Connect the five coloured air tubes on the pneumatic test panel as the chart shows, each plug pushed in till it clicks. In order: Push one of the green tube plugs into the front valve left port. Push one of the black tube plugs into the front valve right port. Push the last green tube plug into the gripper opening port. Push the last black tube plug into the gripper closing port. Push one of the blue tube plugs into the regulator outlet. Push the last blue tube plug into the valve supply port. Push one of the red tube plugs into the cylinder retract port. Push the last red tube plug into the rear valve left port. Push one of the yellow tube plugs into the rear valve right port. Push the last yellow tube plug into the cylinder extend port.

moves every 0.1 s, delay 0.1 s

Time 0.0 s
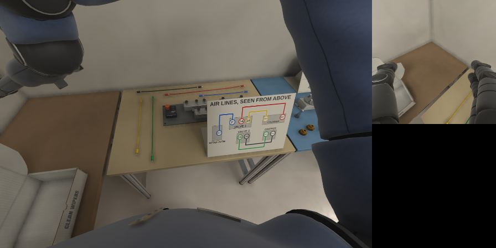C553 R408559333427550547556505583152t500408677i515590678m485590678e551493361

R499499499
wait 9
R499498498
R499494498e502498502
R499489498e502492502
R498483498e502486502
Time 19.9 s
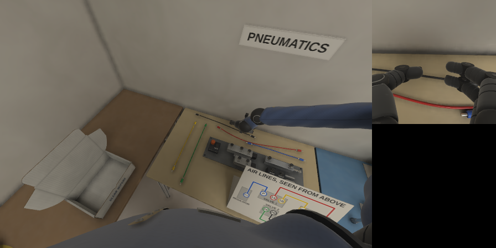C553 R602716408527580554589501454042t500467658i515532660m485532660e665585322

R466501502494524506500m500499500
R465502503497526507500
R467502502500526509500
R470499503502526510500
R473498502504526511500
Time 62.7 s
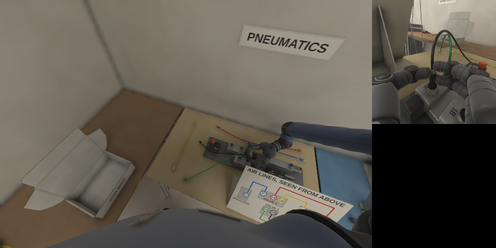C553 R597708338408514463462497592004t500483658i515507660m485513659e675600300

R498508500
R498509498m500488494
R499509496
R498508497
R498507498
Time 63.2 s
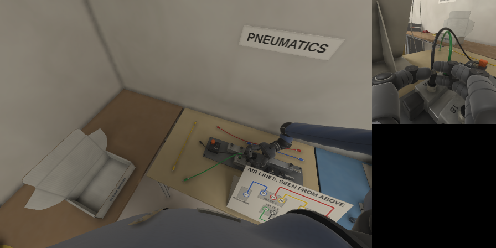C553 R597710339408514463462497592003t500484658i515507660m485513659e674601302

hold
hold
R497504497
R497501497
R497499497
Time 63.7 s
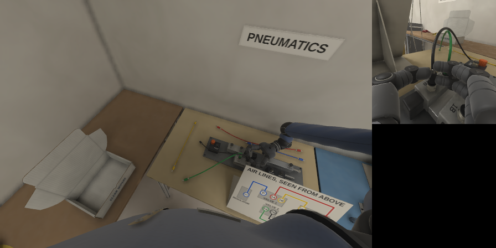C553 R598710340408515463462497592003t500484658i515507659m485513659e674601302

R497498497
hold
hold
Rt500513493i500489494m500491495
Rt500502497i500503498m500502498
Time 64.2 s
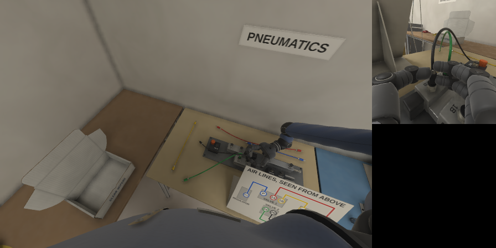C553 R597710338408514463462497592003t500484658i515507659m485513659e674600301

Rt500488500i500519500m500513500
Rt500483502i500516500m500517501
Rt500483503i500521501m500516502
Rt500492502i500512501m500509501
Ri500507501
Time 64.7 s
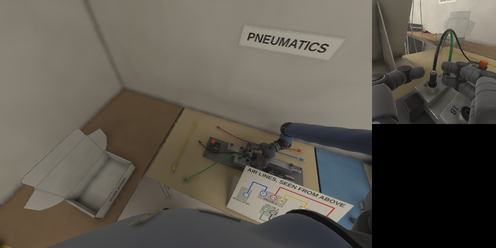C553 R597710338408514463462497592040t500467659i515528660m485530660e674601301

Ri500501500m500501500
Rt500501499
hold
R503494501501498498500
R512486506502495495500
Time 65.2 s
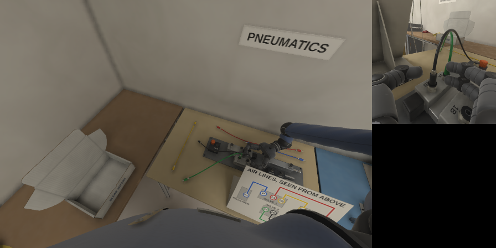C553 R597710338408514462462497592042t500467659i515532660m485532660e674600301

R513476510505491491500
R505469510507487486500
R494467507509483483500
R485467506511481482500
R477470507513481482500
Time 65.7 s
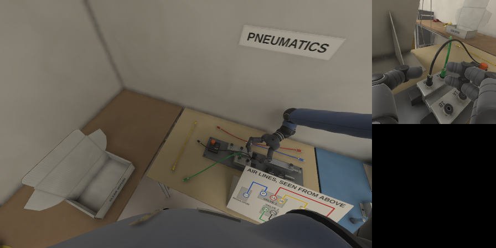C553 R601699342420534450446496584042t500467659i515532660m485532660e676585306

R470473508514482483500e495470519
R465477510515483484500e491470523
R462483511517484486500e488469525
R459488511519484487500e486475524
R456492511520485489500e484482524
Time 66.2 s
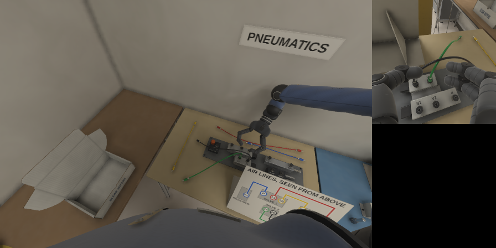C553 R585688348455570444420496560042t500467659i515532660m485532660e673566317

R455496510521485490500
R454499509520483492500
R454502507519482493500
R456504504518481493500e468497534
R460505501517480494500e467496533
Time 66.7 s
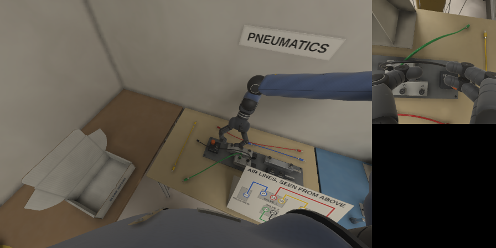C553 R566688353479590461406493534042t500467659i515532660m485532660e663563330

R463506499516478495500e467496531
R467507496516478495500
R469506494515478496500
R471506493514477496500
R473507492514477496500
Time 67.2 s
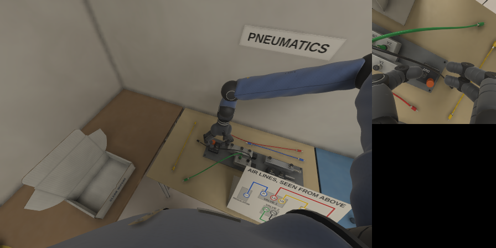C553 R547693353500599487401498489042t500467659i515532660m485532660e641563348

R474507490514477497500
R475507489513476497500e470506518
R476507488512475497500e468507517
R476507487511475497500e468507516
R476508485510475497500
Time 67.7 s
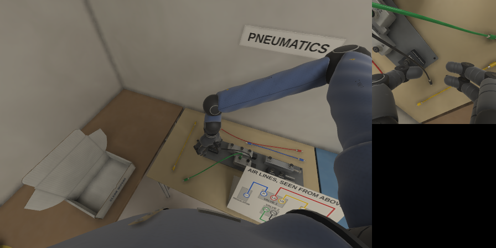C553 R536696350505599509412509453042t500467659i515532660m485532660e627565357

R476508484510475497500
R476509481509475497500
R476509481508474497500
R475509479504474495500e467513511
R474509477500475494500e462509511
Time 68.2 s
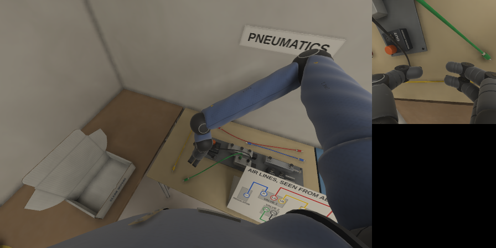C553 R523702341501596527447524418042t500467659i515532660m485532660e605574365

R473509476496476492500e460508511
R474509475491477490500
R474509474488479488500
R474509473486481487500
R473511470486482486500
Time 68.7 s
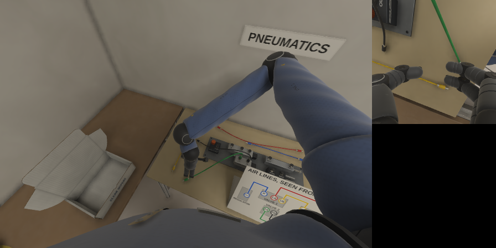C553 R511706330507598518485519403042t500467659i515532660m485532660e586577370

R473514466487481484500
R476519466491483485500e421511499
R483524470496487488500e423504496
R491522478499491492500e444505494
R497512489
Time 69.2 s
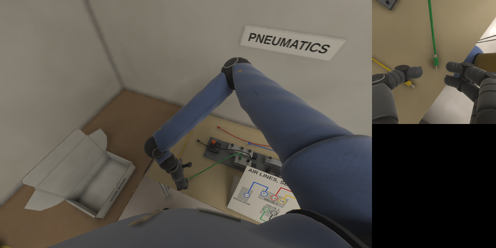C553 R501716314528596506518501402042t500467659i515532660m485532660e548582370

hold
hold
hold
hold
hold
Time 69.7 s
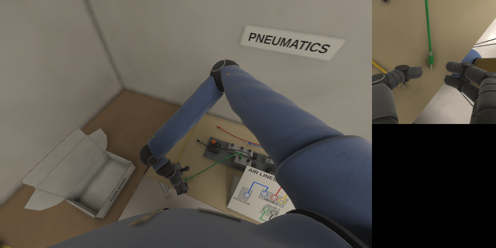C553 R500719311530595507522500402042t500467659i515532660m485532660e541583369

R500499499
hold
hold
hold
R505507503500496502500t500506500i500495500m500495500e504493502
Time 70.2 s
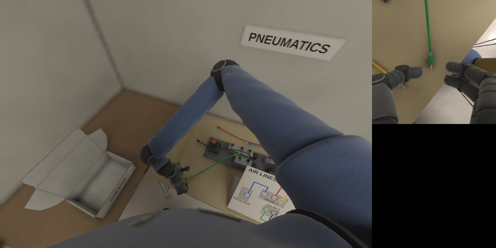C553 R501719311530595507522500402042t500467659i515532660m485532660e542583369

R511514507499493503500e513494503
R513516507499493503500i500495500m500495500
R511515505499495503500t500503500i500495500m500495500
R508514503500497502500
R505512502t500499500i500500501m500500501
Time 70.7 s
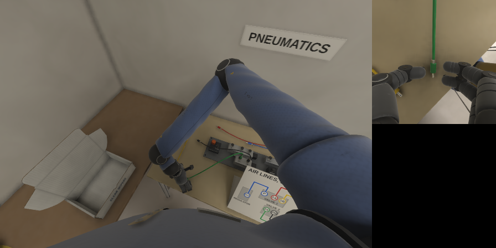C553 R505725314526596508530500405030t500473659i515526660m485526660e548583369

R502512500500499500500t500502498i500497499m500497499
R502511500t500502500i500499500m500499500
Rt500502499i500497499m500497499
R500503500t500505498i500495498m500496500
Rt500500501i500501500m500502503
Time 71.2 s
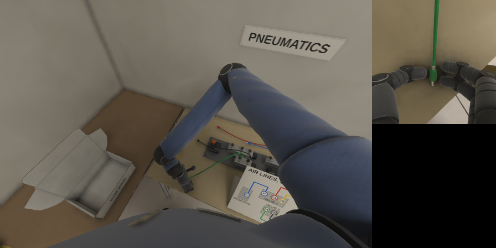C553 R507730315525596508532499405024t500475658i515523660m485522657e550587369

Rt500499501m500504504
Rm500505505
R500500501m500505506
R500498501m500506506
Rm500506506
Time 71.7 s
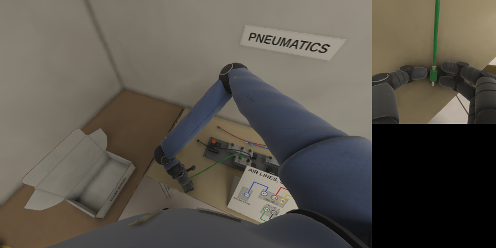C553 R507730315525597508532499405024t500475658i515523660m485522658e551586369

R501500499m500506505
hold
Rm500506505
Rt500504500i500496500m500499503
Rt500505500m500496501
Ri500495500m500495500
Rt500503500i500496500m500495500
